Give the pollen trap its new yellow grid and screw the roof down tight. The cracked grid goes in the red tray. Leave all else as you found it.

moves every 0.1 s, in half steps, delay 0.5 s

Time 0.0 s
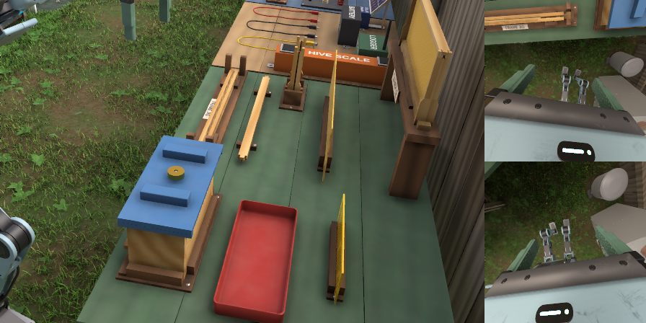C535 R385602436500600500455500410110e329572388 L460604510500600501455501411110e432573577

hold
B503500499
B511500497
B521500495
B531500493
B541500490
B549500488
B556501486
B561500485
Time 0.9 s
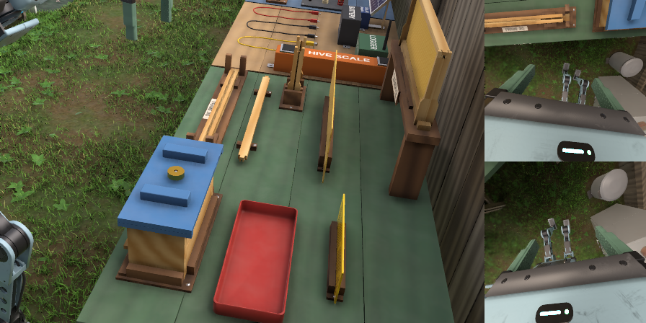C535 R389602433500600500455500411110e332572386 L465604506500600501454501411110e436573574

B564500485
B566500484
B566500484
B564500484
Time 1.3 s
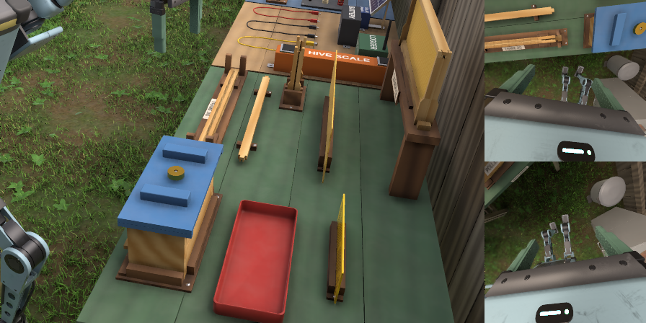C535 R406602420500600500451500413110e346572376 L485604490500600501451501413110e457573561

B560500485
B555500486
B549500488
B542500490
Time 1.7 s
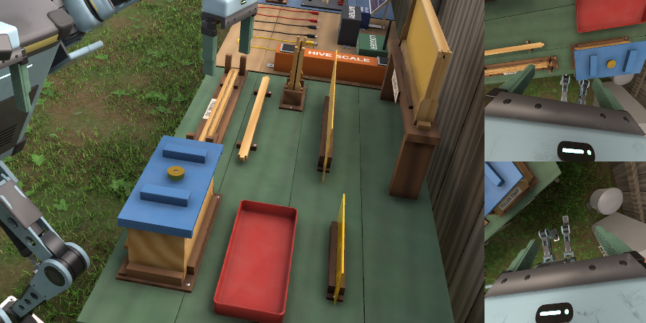C535 R428602402500600500447500415110e365572361 L510604468500600501447501415110e484573540

B533500492
B522500495
B512500497
hold
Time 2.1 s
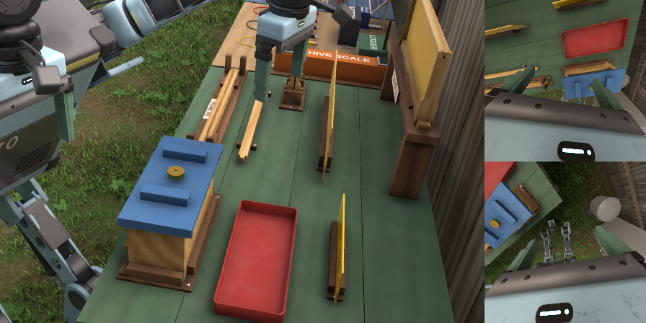C535 R442602388500600500444500417110e380572348 L527604451500600501444501417110e507573522

hold
hold
hold
hold
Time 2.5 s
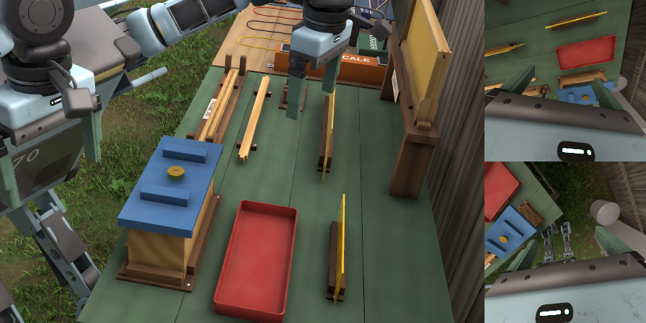C535 R450602381500600500442500418110e387572342 L535604442500600501442501418110e517573513

hold
hold
R502502505500504500460 L495504509500498500460
R506506510500508500460 L490508518500496500460
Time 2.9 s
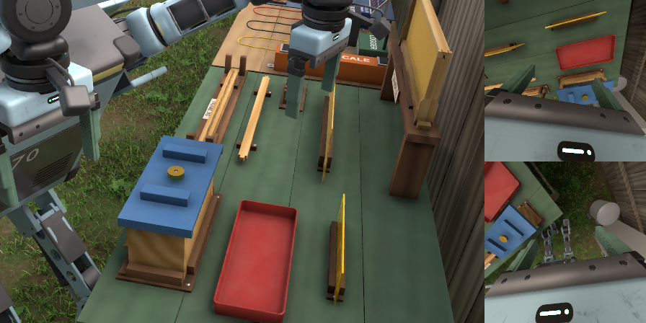C535 R449602381500600500442500418110e387572342 L535604443500600501442501419110e517573513

R511510517500516500460 L484514533500492500460
R515516527500526500460 L476522548500488500460
R518522537500534500464 L466530566500484500468
R525526546500542500500e539498512 L458536580500482500500e495520588
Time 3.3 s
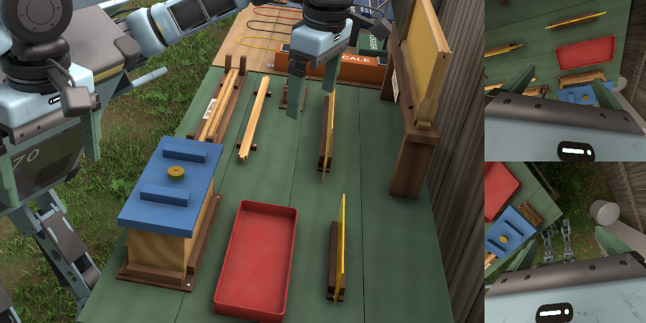C535 R449602382500600500441500420102e387572342 L534605444500600501443501418098e517573514

R531532556500552500500e550500516 L456540585499480502500e496534591
R536538563500560500500e559502521 L456540585499480502500e496548587
R539542570500566500500e563500527 L456542585499480502500e493556583
R542542573500570500500e569504533 L456540585500480500500e488558580
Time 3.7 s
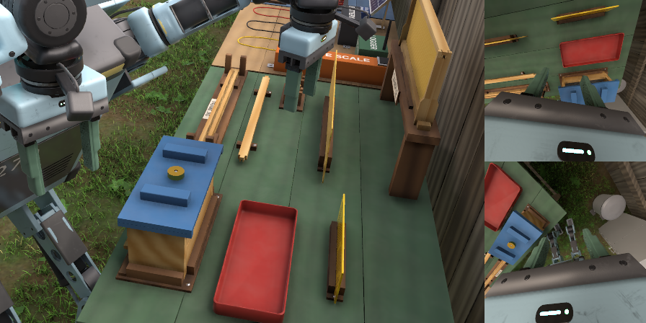C535 R453606388500600500425500434045e391570344 L528610456501600501451501413044e518576526

R541544575501572498500e568504537 L455540587502480501500e483560577
R541544575501572498500e569510540 L458538582501480503500e476558573
R539544574500572500500e567506548 L464532569501482503500
R540542572500570500500e558494557 L470526554500486500500
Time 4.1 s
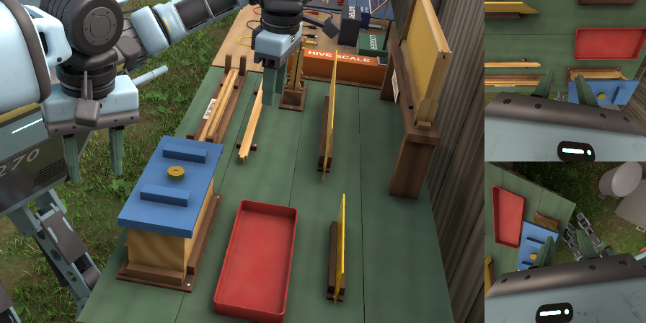C535 R460614400500600500405500468044e403571349 L519618472500600500463500407044e516585546

R539540570501568498500 L480518537500492500500
R537540566501564498500 L488510523502494501500
R533534557500556500500e545510547 L494504511
R526528548500548500500e541518538 Le503510499
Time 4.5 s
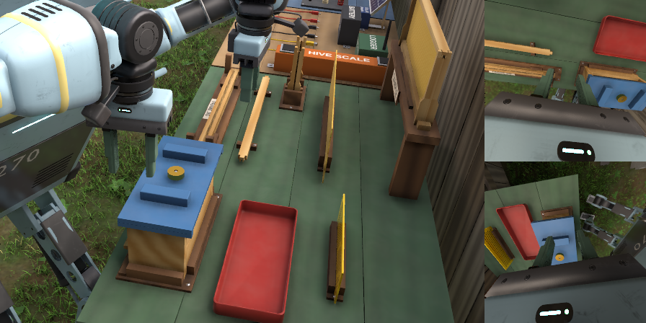C535 R470625419499600500404499529044e419572358 L509627491500600500479500402044e511597562

R522524539501538498500
R518518530501528498500
R510510519500518500500
R506506510500512500500
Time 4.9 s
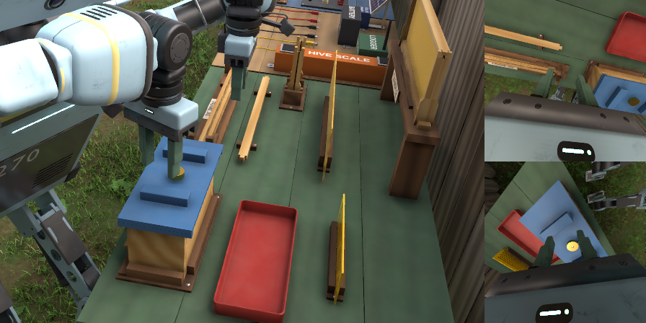C535 R477632432499600500424500565044e430571371 L507629496500600500483500402044e508601567

R504504505
hold
hold
hold
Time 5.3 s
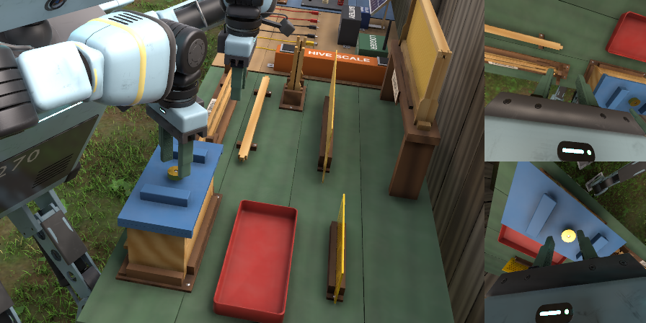C535 R481636439499600500442500581044e435573377 L507629496500600500483500402044e509602567

hold
R496508503
R494518503
R496524503
R499522502
R499514502
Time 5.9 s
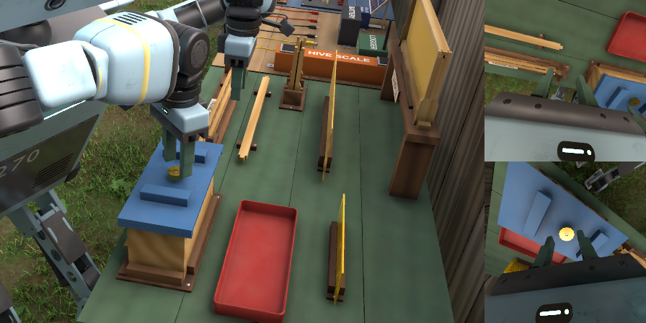C535 R481637439500600500443500582044e435573378 L507629495500600500482500402044e509602567

hold
hold
hold
R501500498500500500460
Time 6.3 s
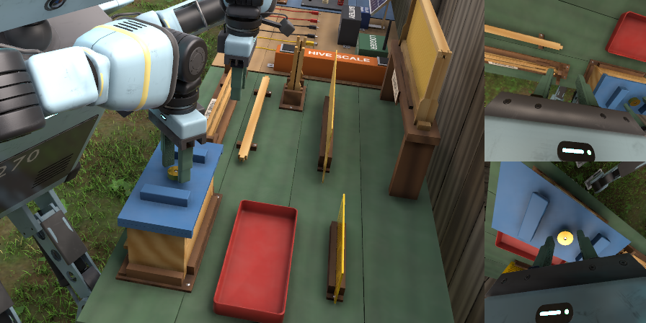C535 R481641440500600500443500582044e436574377 L507629495500600500482500402044e509602567

R501500498500500500460
R500500500500500500466
hold
R500500500500476500500
R500500500500432500500
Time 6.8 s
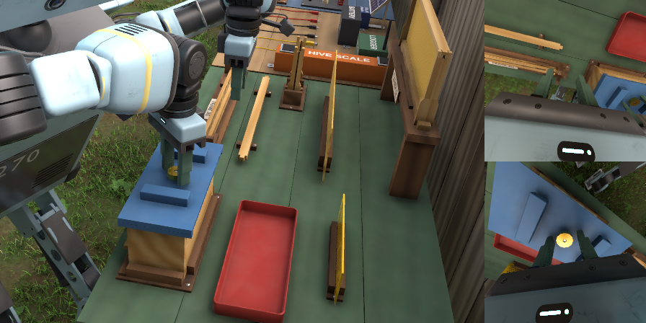C535 R481642440500600500443500582034e436575377 L507629495500600500482500402044e509602567

R500500500500400500500e510526490
R500500500500390500500
R500500500500390500500
R500500500500390500500
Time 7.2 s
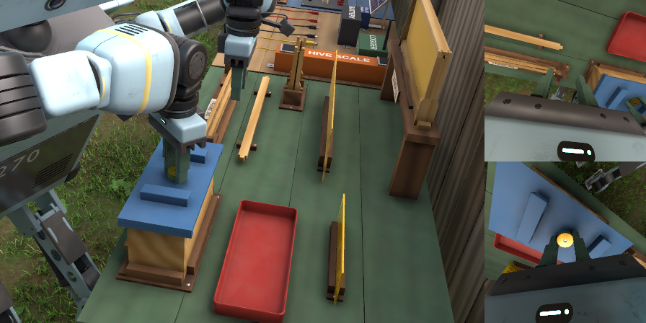C535 R481642440500600500437500578028e436575377 L507629495500600500482500402044e509602567

R500500500500390500500e508526493
R500500500500390500500
R500500500500390500500
R500500500500390500500
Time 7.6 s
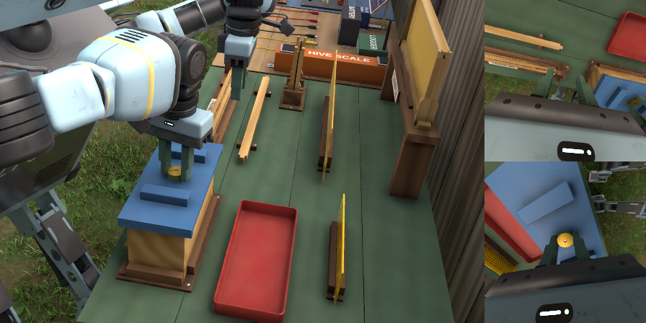C535 R481642440500600500402500520028e439582375 L507629495500600500482500402044e509602567

R500500500500390500500e505518496
R500500500500390500500
R502500501499390502500
R502500501499390502500
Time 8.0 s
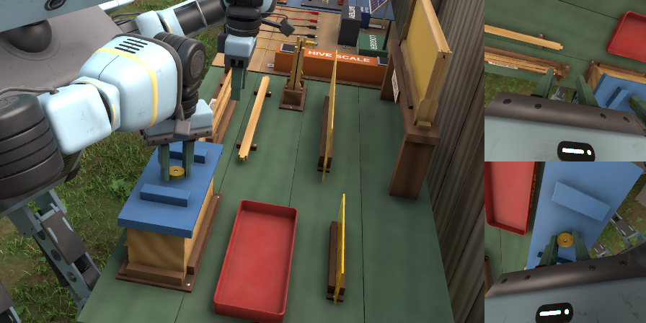C535 R481642440500600500426500433028e441588373 L507629495500600500482500402044e509602567

R500500500500388500500
R500500500500390500500e504516500
R500500500500414500500
R500500500500460500500
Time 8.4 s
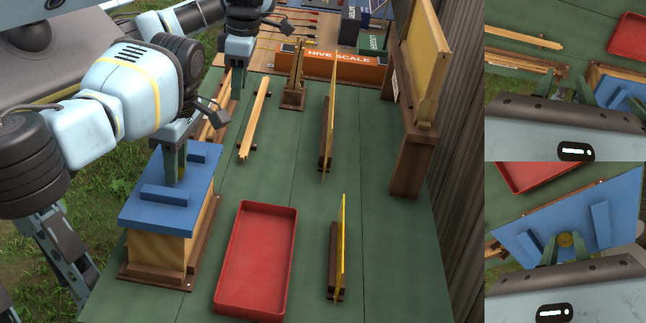C535 R481642440500600500489500401028e442593373 L507629495500600500482500402044e509602567

hold
hold
R500500500500500500510
hold
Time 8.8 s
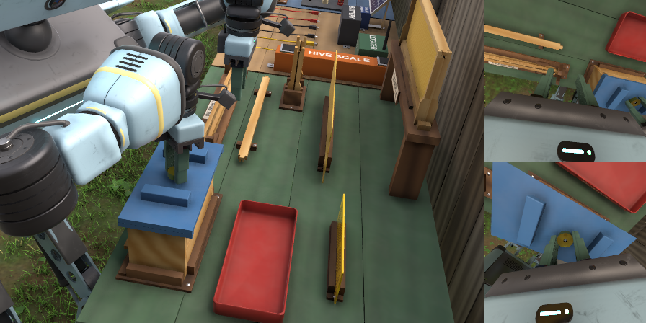C535 R481641440500600500569500428028e443597372 L507629495500600500482500402044e509602567

hold
hold
R500500500500508500500
R500500500500546500500
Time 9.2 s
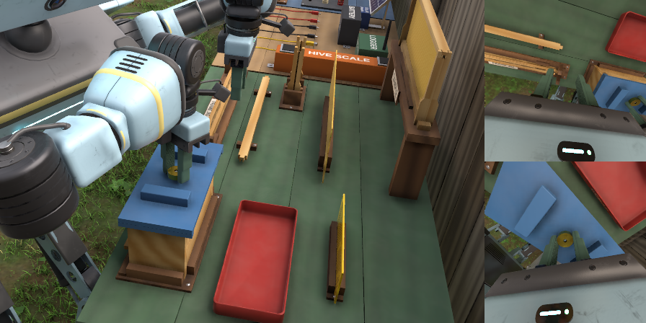C535 R481641440500600500572500431028e443598372 L507629495500600500482500402044e509602567

R500500500500586500500
R500500500500604500500
R500500500500608500500e495478502
R500500500500610500500
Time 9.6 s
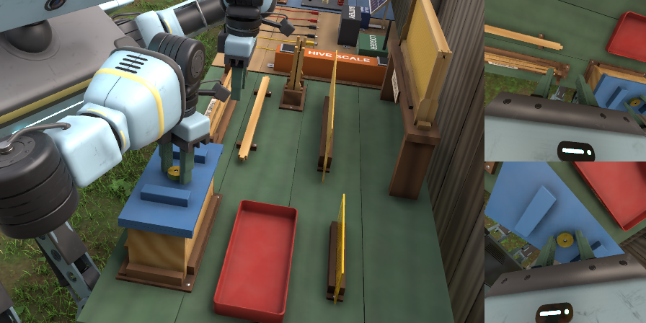C535 R481641440500600500572500431038e443598372 L507629495500600500482500402044e509602567

R500500500500608500500e494474503
R500500500500608500500
R500498500501608498500
R500500500501608498500e490474501
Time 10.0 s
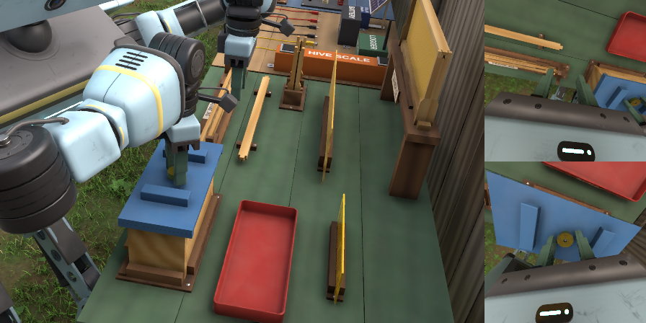C535 R481642440500600500506500400038e442594373 L507629495500600500482500402044e509602567

R499500502500608500500
R499500502500608500500
R500500500500608500500e491470509
R500500500502608501500
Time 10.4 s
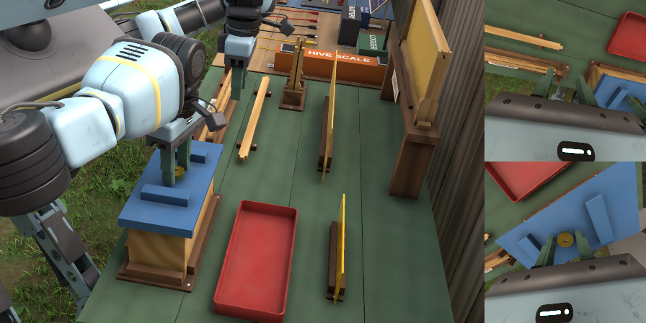C535 R481642440500600499439500421038e441589373 L507629495500600500482500402044e509602567

R500498500501610498500
R500500500500608500500
R500500500500608500500e488466514
R500500500500608500500
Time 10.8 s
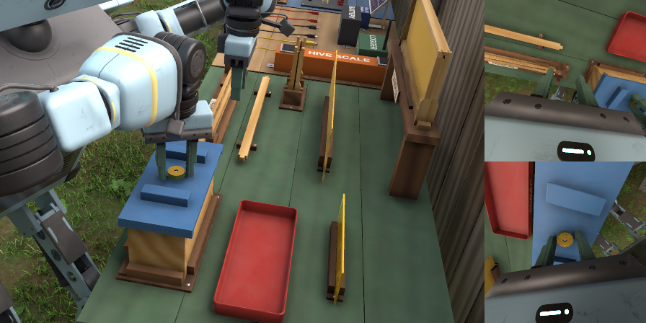C535 R481642440500600500400500491038e439583375 L507629495500600500482500402044e509602567

R500500500500606500500
R500500500500608500500
R500500500500608500500e483460523
R499500502500608500500
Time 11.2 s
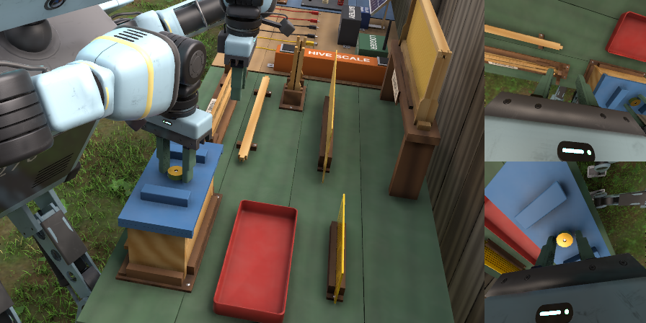C535 R481642440500600500426500567038e437576377 L507629495500600500482500402044e509602567

R499498502500608500500
R498500499500608500500
R498500499500608500500
R500500500499604502500e481464540
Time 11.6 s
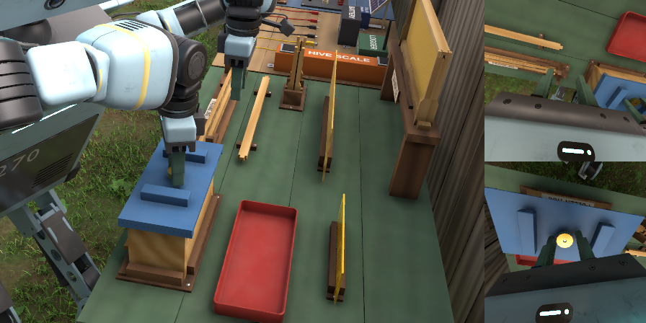C535 R481642440500600501499499600038e433569381 L507629495500600500482500402044e509602567

R500500500499604502500e486472533
R502498501500604500500e491484520
R500500500500600500500e491486516
R500500500500566500500
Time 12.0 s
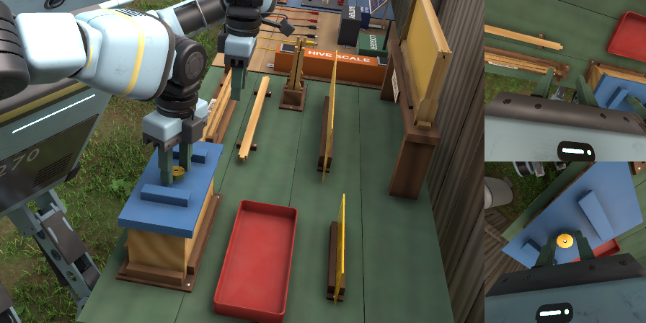C535 R480642440500600501572499569038e430561386 L507629495500600500482500402044e509602567

R499500502500526500500e498498504
R500500500
hold
R500500500500500500462
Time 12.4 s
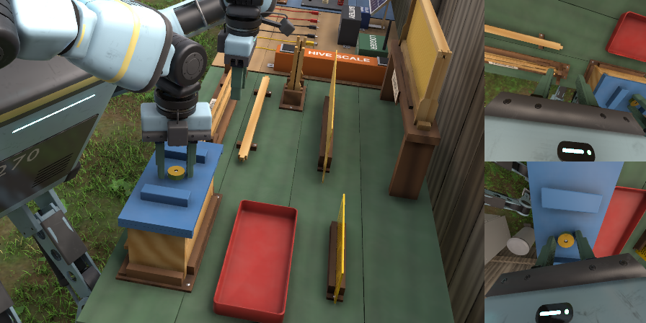C535 R481642440500600500600500497038e427556392 L507629495500600500482500402044e509602567

R500500500
hold
hold
R497500501500496500500
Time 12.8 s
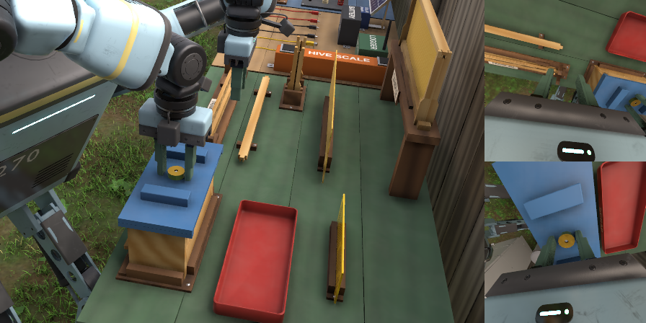C535 R480642440500600500597500476038e427556393 L507629495500600500482500402044e509602567

R497500501500462500500e518532462
R497500501500418500500e541576425
R501500498500396500500e549598419
R503500499502392501500
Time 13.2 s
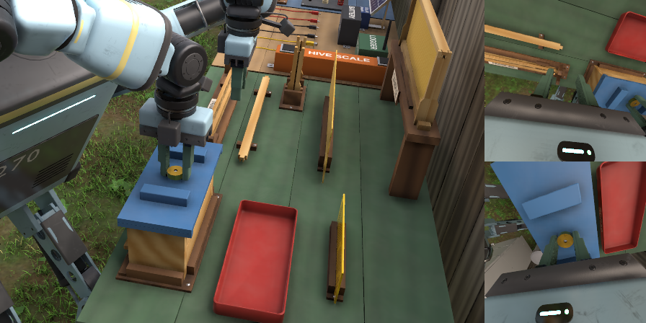C535 R481642440500600500597500476028e427556393 L507629495500600500482500402044e509602567

R502500501502394501500
R500500500501392498500
R500500500501392498500
R502500501502392501500
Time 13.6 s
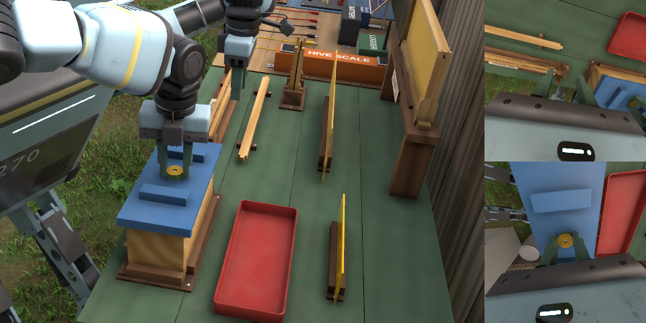C535 R480641440500600499596500527028e434569381 L507629495500600500482500402044e509602567

R502500501502392501500
R501500503500392500500
R501500503500392500500
R500500500502392501500
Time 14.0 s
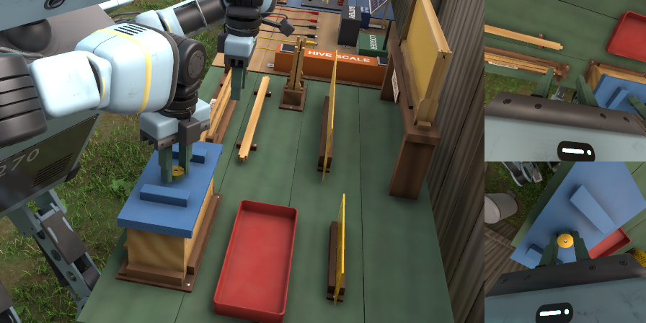C535 R480641440500600500555500583028e437578376 L507629495500600500482500402044e509602567

R500500500502392501500e504512497
R499500502500396500500
R499500502500396500500
R499500502500394500500
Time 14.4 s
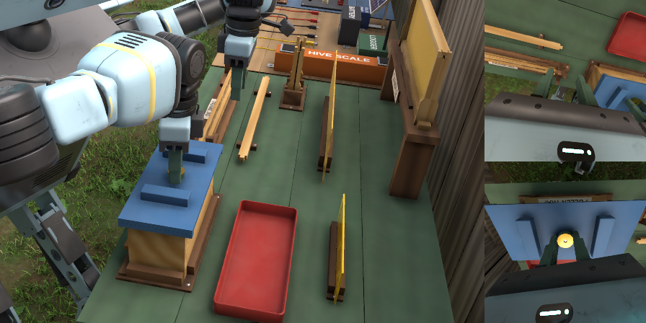C535 R480641440500600500477500597028e440585374 L507629495500600500482500402044e509602567

R499500502499392502500e507520499
R499500502499390502500
R499500502500392500500
R499500502501392503500
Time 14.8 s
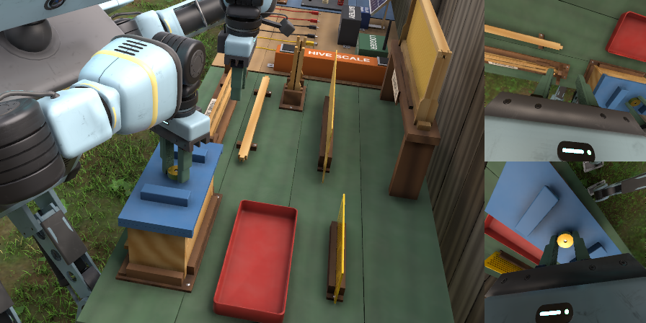C535 R480641440500600500409500542028e441589373 L507629495500600500482500402044e509602567

R499500502499392502500
R499500502500390500500e505514503
R497500501499390502500
R497500501499392502500
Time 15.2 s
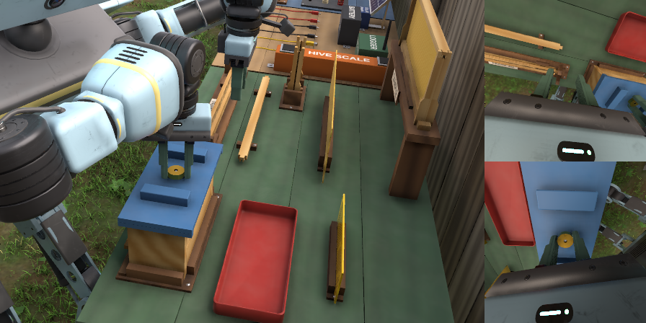C535 R481641440501600500404500471028e442594372 L507629495500600500482500402044e509602567

R498500499499392502500
R498500499499392502500
R498500499499390502500
R498500499499392502500
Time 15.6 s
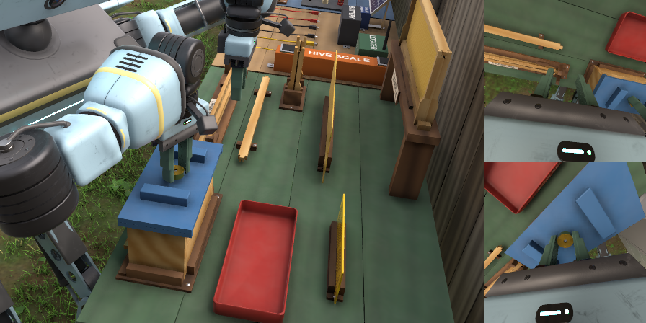C535 R481641440500600500465500406028e444598373 L507629495500600500482500402044e509602567

R498500499500424500500
R499500497500468500500
hold
hold
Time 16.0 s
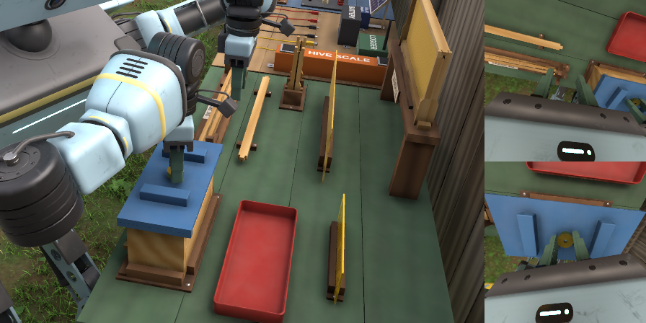C535 R481641440500600500536500407028e445603373 L507629495500600500482500402044e509602567

R499500497500502500510
hold
hold
R500500500
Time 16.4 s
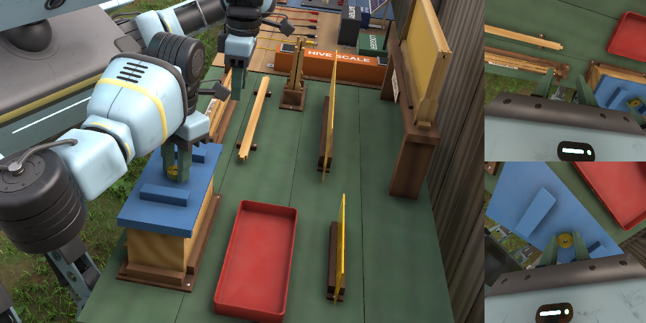C535 R481641440500600500573500431028e445604373 L507629496500600500482500402044e509602567

R501500503500514500500e496476500 Le500500500
R501500503500554500500e489454496
R500500500500592500500
R498500499500606500500
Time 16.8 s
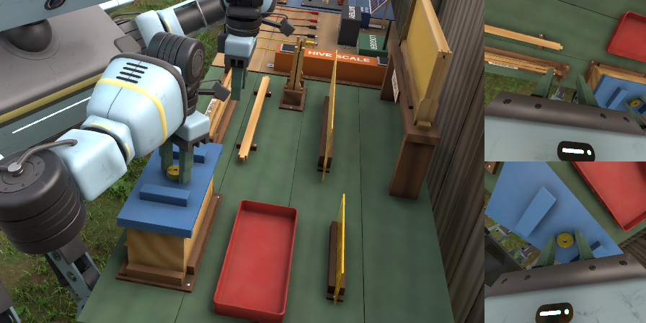C535 R480641440500600500572500431038e445604373 L507629495500600500482500402044e509602567

R500500500500608500500
R501498498500608500500e493474501
R500500500500608500500
R500500500500608500500
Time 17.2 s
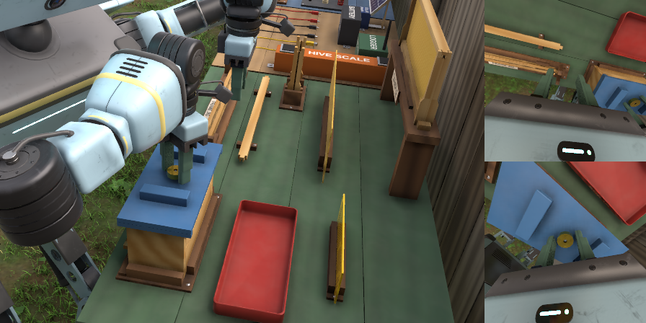C535 R481641440500600500551500414038e443598373 L507629495500600500482500402044e509602567

R500500500500608500500
R500498500500608500500e492474502
R500500500500608500500
R500500500501606498500
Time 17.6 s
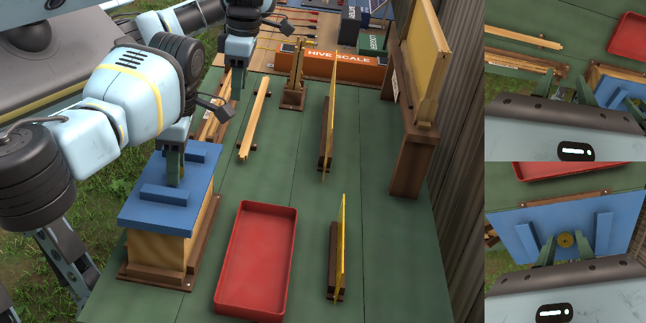C535 R480641440500600500462500408038e442593373 L507629495500600500482500402044e509602567

R500500500501604498500e496488500
R500500500500606500500
R500500500500608500500
R500500500500608500500
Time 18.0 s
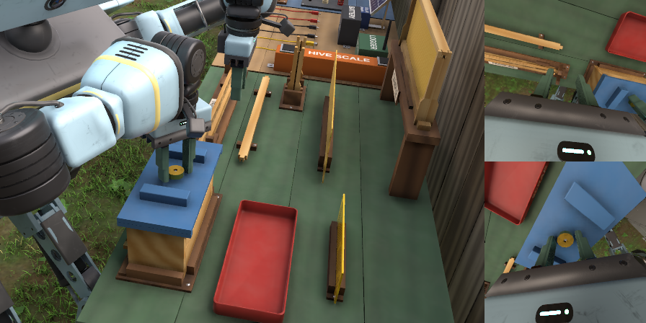C535 R480641440500600500411500455038e441588373 L507629495500600500482500402044e509602567

R500500500500606500500e487468507
R500500500500608500500
R499498502500608500500
R500500500500608500500
